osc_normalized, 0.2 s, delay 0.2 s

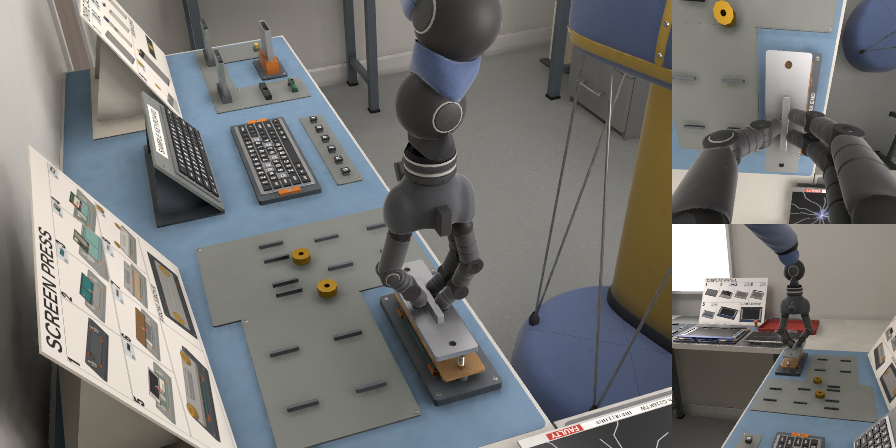R 783 224 91, 0 0 -100, -97 24 0, 5, tips 0 -13 176, 15 14 178, -15 14 177. Camera 1212 802 703, -38 -73 -57, -86 50 -7

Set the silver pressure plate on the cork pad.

[-0.003, 0.003, -0.008, 0.000, 0.000, 0.000, 1.00, 0.000, 0.000, 0.000, 0.000, 0.000, 0.000, 0.000, 0.000, 0.000]
